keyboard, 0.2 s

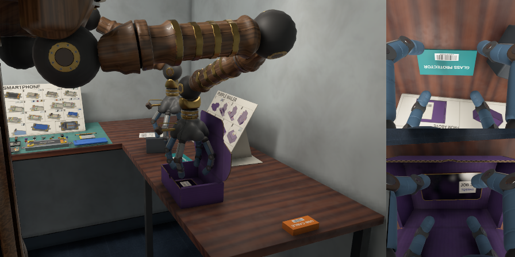R -9 446 1162, 0 100 0, 42 0 91, 100, tips 0 -60 179, 60 0 179, 0 60 179, -60 0 179. L -85 422 1485, 0 100 0, -95 0 31, 123, tips 0 72 179, 71 0 179, 0 -71 179, -71 0 179. Base. Camera 538, 0 25 97, 100 -1 0

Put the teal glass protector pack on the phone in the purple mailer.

R> a7 r15 s14 e1 x8 thumb 0 4 -1 index -4 0 -1 middle 0 -6 -1 ring 5 0 -1 L> d12 f21 w2 e1
